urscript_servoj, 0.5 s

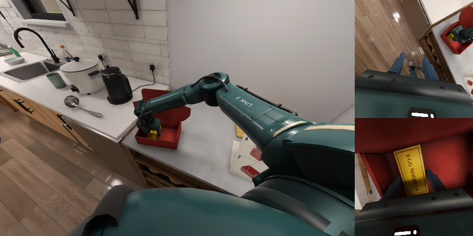R joints 85 12 -114 70 -98 65 -83, 549 -77 910, 16 -10 -98, -56 -83 0, 67. L joints 148 66 -111 132 -69 90 -117, 343 243 1265, 35 -1 -94, 0 -100 1, 46. Torso joints 503. Base. Head -24 44. Camera 104 -33 1435, 66 -29 -69, -41 -91 0
servoj([1.4820, 0.2080, -1.9965, 1.2175, -1.7045, 1.1364, -1.4451]) # right
rq_move(100) # right
servoj([2.5831, 1.1530, -1.9313, 2.2991, -1.2114, 1.5743, -2.0373]) # left
rq_move(147) # left
set_torso([0.503])
set_base([0.000, 0.000, 0.0000])
set_head([-0.4177, 0.7669])

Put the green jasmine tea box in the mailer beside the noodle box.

servoj([1.5769, 0.2675, -1.9646, 1.3333, -1.6689, 1.2115, -1.4138]) # right
servoj([2.5835, 1.1518, -1.9309, 2.2994, -1.2107, 1.5743, -2.0361]) # left
set_base([0.000, 0.000, 0.0001])
